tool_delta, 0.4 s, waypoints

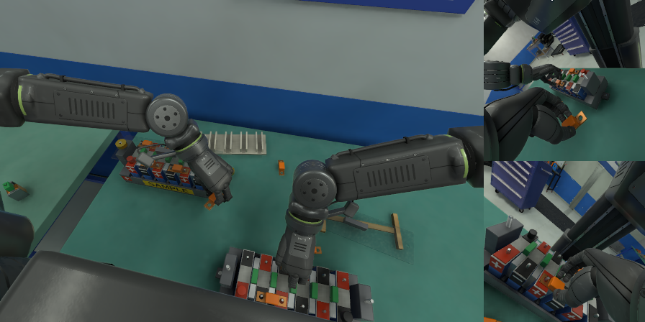R 113 499 81, 3 100 -2, -26 -1 -97, 18, tips 12 23 104, 20 54 105, 5 55 105, -9 36 47, -18 35 43. L -61 444 217, 0 100 0, -79 0 61, 13, tips 13 -26 105, 20 -52 105, 5 -52 106, -9 -36 47, -18 -35 43. Base. Head 12 55. Camera 1469, 0 82 57, 100 0 0

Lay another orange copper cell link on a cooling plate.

R494465474500500517509t501496500i500505500m500504500r500498505l500499504 L501497501500500503487t500486496i499506498m500508497r500500500l500500500 B500500500 E501500
